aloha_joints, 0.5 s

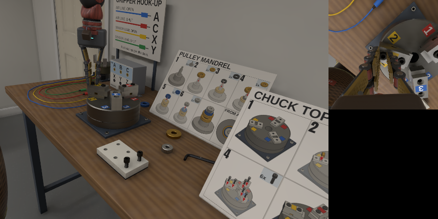R joints 18 5 33 100 0 43 -45, 507 -152 151, -1 0 -100, 46 -89 0, 13. Torso joints 253. Camera -149 -656 408, 87 28 -41, 35 -93 11
[0.312, 0.082, 0.580, 1.739, 0.000, 0.743, -0.789, 0.10, 0.253]

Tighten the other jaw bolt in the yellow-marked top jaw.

[0.317, 0.080, 0.580, 1.741, 0.006, 0.743, 0.396, 0.00, 0.253]
